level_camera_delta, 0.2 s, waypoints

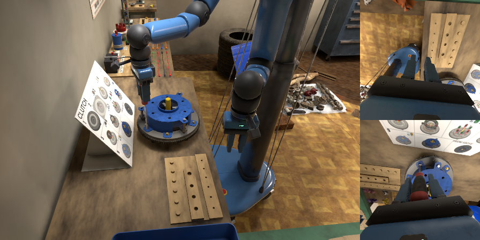R -130 500 773, 0 100 0, -43 0 90, 43. L 181 540 540, -1 100 -2, -100 -1 4, 24. Base. Camera 742, 1 63 78, 100 -1 0

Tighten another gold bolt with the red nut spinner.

R500500500500478500460 B500500500
